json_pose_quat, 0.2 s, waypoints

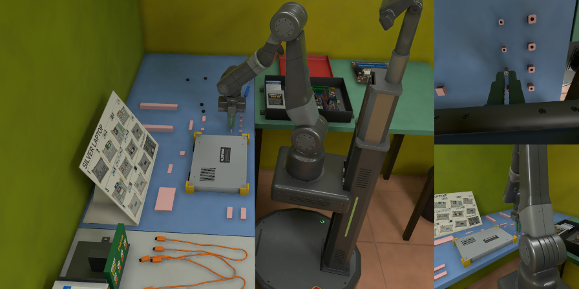R 382 -123 28, 0 0 -100, -98 -17 0, 6. Base. Camera 95 1314 1151, 18 -74 -65, -97 -24 0
{"arm": {"position": [0.382, -0.123, 0.028], "rotation": [0.002, -0.766, 0.643, -0.001], "gripper": 0.006}, "base": [0.000, 0.000, 0.000]}

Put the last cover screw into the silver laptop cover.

{"arm": {"position": [0.381, -0.121, 0.044], "rotation": [0.001, -0.761, 0.648, -0.001], "gripper": 0.008}}
